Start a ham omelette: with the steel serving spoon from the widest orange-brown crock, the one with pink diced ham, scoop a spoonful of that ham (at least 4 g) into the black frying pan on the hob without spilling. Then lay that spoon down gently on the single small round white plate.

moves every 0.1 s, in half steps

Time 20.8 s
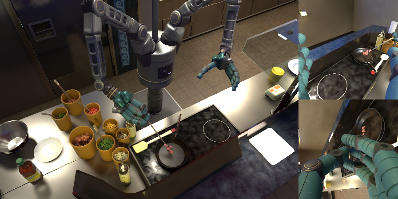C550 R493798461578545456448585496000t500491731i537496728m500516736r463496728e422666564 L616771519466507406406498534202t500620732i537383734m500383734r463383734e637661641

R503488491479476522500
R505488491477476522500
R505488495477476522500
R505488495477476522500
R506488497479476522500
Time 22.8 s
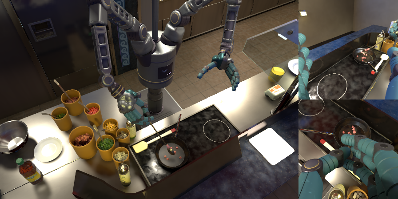C550 R497794457565570471463496407000t500492730i537496728m500516736r463496728e430659566 L616771519466507406406498534202t500620732i537383734m500383734r463383734e637661641

R501496504474474515500
R505494503476474514500
R503494504478478514500
R501494504480480512500
R501494504485486507500
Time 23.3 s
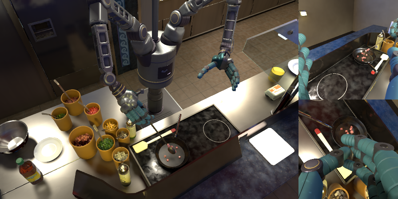C550 R497794457563572470487471405000t500492730i537496728m500516736r463496728e430659568 L616771519466507406406498534202t500620732i537383734m500383734r463383734e637661641

R501496504492492503500
R501496504496496503500
R501496504498498500500
hold
hold
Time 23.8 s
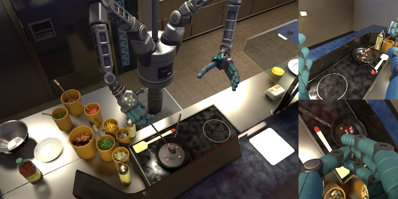C550 R497794457563572470490469405000t500492730i537496728m500516736r463496728e430659568 L616771519466507406406498534202t500620732i537383734m500383734r463383734e637661641

hold
hold
hold
hold
hold
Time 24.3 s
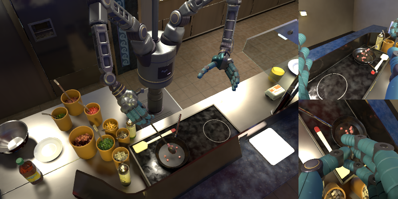C550 R497794457563572470490469405000t500492730i537496728m500516736r463496728e430659568 L616771519466507406406498534202t500620732i537383734m500383734r463383734e637661641

hold
hold
hold
hold
Li500492497r500492497
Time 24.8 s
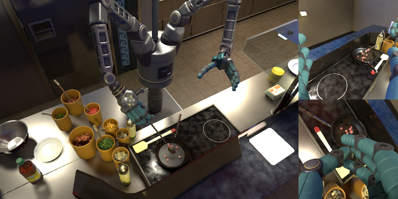C550 R497794457563572470490469405000t500492730i537496728m500516736r463496728e430659568 L616771519466507406406498534202t500620732i537383734m500383734r463383734e637661641

Li500476489r500476489
Li500471485r500471485
Li500470482r500470482
Li500479486r500479486
Li500484488r500484488
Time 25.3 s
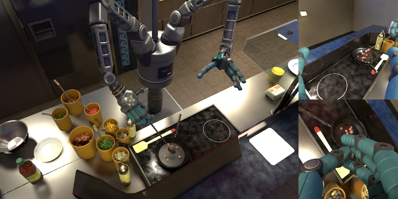C550 R497794457563572470490469405000t500492730i537496728m500516736r463496728e430659568 L616771519466507406406498534202t500620732i537344713m500383734r463344713e637661641

Li500489491r500489491
Rt500513494m500468483
Lt500497500m500503500
R500496502496498501500 L498498498500502498500t500492500m500509500
R498496502492496501500 L491500493499502496500t500488500m500512500
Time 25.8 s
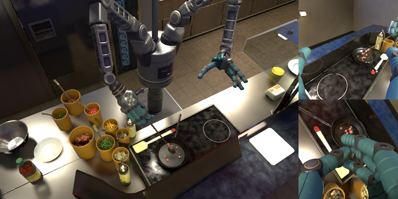C550 R497794457563572469491467406000t500492730i537496728m500516736r463496728e430659568 L615771518465507407406499535196t500614732i537336706m500390735r463336706e637661641

R496498501488492502500 L483504485499506494500t500489500m500511500
R494500501484490503500 L474506476500508490500t500492500m500511500
R490504502480488503500 L466510465502510486500t500494500m500511500
R488506502478488502500 L457514459501512482500t500494500m500511500
R488504500478490502500e468518501 L451518451500514478500t500493499m500511500
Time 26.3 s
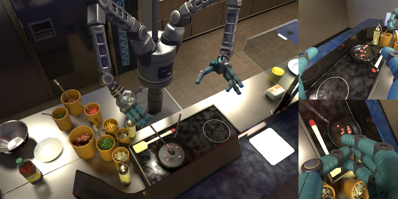C550 R494796456564568464501453412000t500492730i537496728m500516736r463496728e426660569 L606775509458512410411510544165t500601733i537336706m500408735r463336706e635663634

R492504499480492501500 L446520446502514477500t500493499m500511500
R494502503486494500500 L444522445502514477500t500492500m500511500
R499498504490496500500 L444524445502514475500t500492500m500511500
R498496502 L446526444502516475500t500491500m500512500e469510446
L446526444502516475500t500491500m500512500
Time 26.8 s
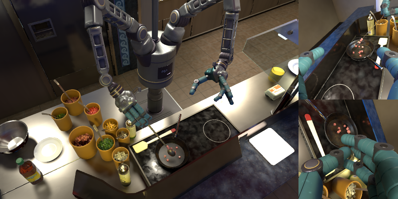C550 R493797455565565460505444417000t500492730i537496728m500516736r463495728e422662570 L591782493448522418422527557136t500590732i537336706m500425735r463336706e630666622

L444528445502514475500t500491500m500512500
L444528445502514475500t500490500m500512500
L444528445502514475500t500490500m500512500
L444530445500514476500t500490500m500512500
L444532443500514476500t500490500m500512500
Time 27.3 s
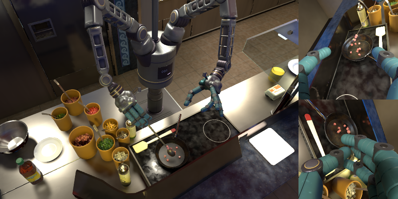C550 R493797455565565460505445417000t500492730i537496728m500516736r463495728e422662570 L576792478441534427440542568105t500577732i537336706m500443735r463336706e622670608

L444534443500514474500t500490500m500512500e451518439
L444534443502512473500t500491500m500512500
L442536443502512475500t500489500m500512500
L444538443500512476500t500488500m500513500
L444540443500514474500t500488500m500513500
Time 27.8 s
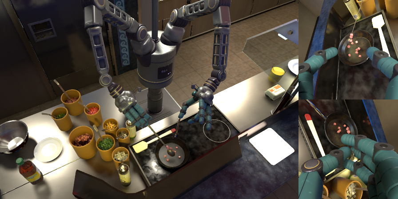C550 R493797455565565460505445417000t500492730i537496728m500516736r463495728e422662570 L560803462440548436461552576071t500562732i537336706m500462735r463336706e610676593

L446540442500514474500t500488500m500513500
L444542443500512476500t500488500m500506500
L444544443498512476500t500487500m500505500
L444544443498512474500t500487500
L446542446498512476500t500487500
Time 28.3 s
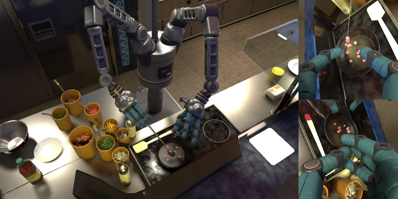C550 R493797455565565460505445417000t500492730i537496728m500516736r463495728e422662570 L545815447442561446485557580043t500544732i537336706m500472735r463336706e593686579

R501494504500498498500 L451538451498510478500t500487500
L461532460499508482500t500492500m500501500
R501496504 L470524468498504486500t500494498i500503503m500511497r500503503
L481516481496502490500t500497500i500500501m500501500r500500501
L488508490497500494500t500496499m500503499
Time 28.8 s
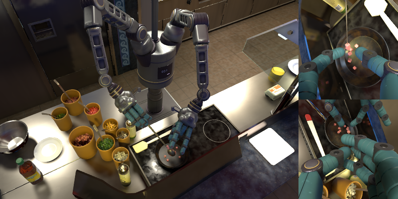C550 R493797455565565461505445417000t500492730i537496728m500516736r463495728e422662570 L536824438446568450498558581027t500533732i537336707m500477734r463336707e578695570

Lt500497500i500499499m500495501r500499499
hold
L503496504
Li500497497r500497497
hold
Li500496496r500496496
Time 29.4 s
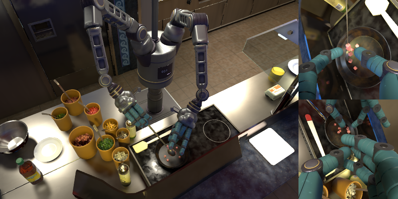C550 R493797455565565461505445417000t500492730i537496728m500516736r463495728e422662570 L536824437447568449498559581028t500530731i537339709m500474734r463339709e577695570

L501494506
L503492506
L503492506i500495495r500495495
Li500495495r500495495
hold
hold
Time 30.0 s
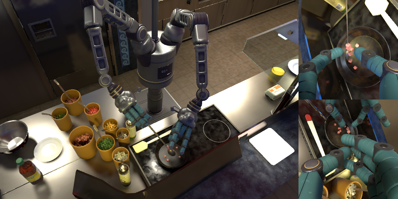C550 R493797455565565461505445417000t500492730i537496728m500516736r463495728e422662570 L536824438447568449498559581028t500530731i537339710m500474734r463339710e577695570

L496500499t500501500i500497497r500497497
L491506495t500499500i500499499m500502499r500499499
L485512492i500496496m500501500r500496496
L482516489t500499500i500496497m500502500r500496497
L480516487i500498498r500498498
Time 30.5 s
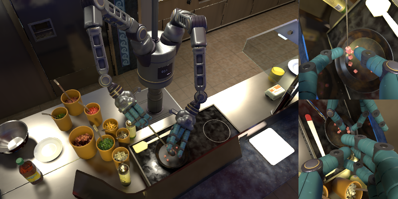C550 R493797455565565461505445417000t500492730i537496728m500516736r463495728e422662570 L533827435447568450498558581026t500530731i537339710m500475734r463339710e575698568

L482514489t500496500i500495496m500503500r500495496
L487510494
L491506497
Lt500499500i500501501m500502500r500501501
L500496502t500499501i500498498m500500501r500498498
Lt500499500i500499499m500502500r500499499
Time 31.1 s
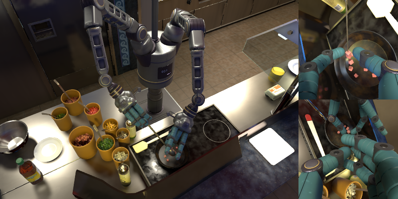C550 R493797455565565461505445417000t500492730i537496728m500516736r463495728e422662570 L530830433447568449498559581020t500526732i537338709m500478735r463338709e573702566

Li500501501r500501501
Lt500496500i500497497m500505500r500497497
Lt500496500
Lt500496500m500504500
L501496504t500496500i500497497m500503500r500497497
Lt500499500
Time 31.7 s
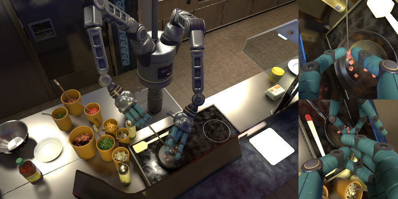C550 R493797455565565461505445417000t500492730i537496728m500516736r463495728e422662570 L530830433447568449498559581010t500521732i537339710m500483735r463339710e573702566

Lt500499500i500499499m500503499r500499499
Li500496496m500501499r500496496
Lt500498500i500498498m500504499r500498498
Lt500498499i500499499r500499499
Li500500499r500500499
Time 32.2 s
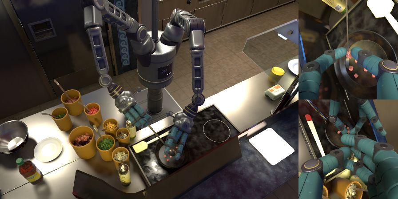C550 R493797455565565461505445417000t500492730i537496728m500516736r463495728e422662570 L530830433447568449498559581009t500521732i537342712m500484735r463342712e573702566

Lt500497500i500494494m500501500r500494494
Lt500498500i500493494m500504499r500493494
Li500494495r500494495
L503494504t500497499i500494494m500501499r500494494
L505492505i500496496m500501499r500496496
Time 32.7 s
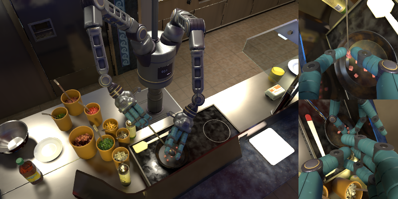C550 R493797455565565461505445417000t500492730i537496728m500516736r463495728e422662570 L530830433447568449498559581009t500521732i537340710m500484735r463340710e573702566

L510490509t500496499
L514488510m500503499
L518486511t500496500
L520484511m500504499
L525488514t500496499
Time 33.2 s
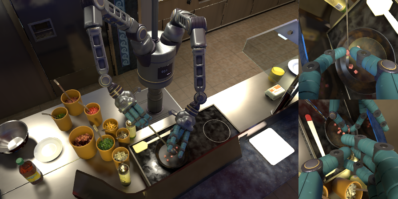C550 R493797455565565461505445417000t500492730i537496728m500516736r463495728e422662570 L534828434447568449498559581005t500518732i537336707m500484735r463336707e575699568

L525494516t500499499m500503499
L525506514t500501500m500500499
L520514511t500504500m500497500
L514514510t500505500m500495500
L507508507m500497501
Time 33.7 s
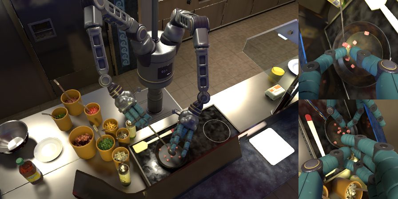C550 R493797455565565461505445417000t500492730i537496728m500516736r463495728e422662570 L539830437447568449498559581007t500519732i537336707m500484734r463336707e579699568

Lt500507500m500493500
Lt500507500m500493500
Lm500494500
hold
hold
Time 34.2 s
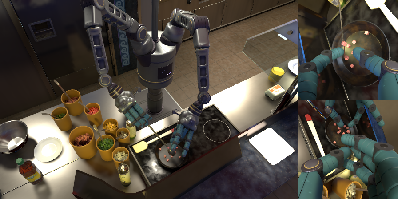C550 R493797455565565461505445417000t500492730i537496728m500516736r463495728e422662570 L539831437447568449498559581022t500527732i537336707m500476734r463336707e579700568

hold
hold
hold
hold
hold
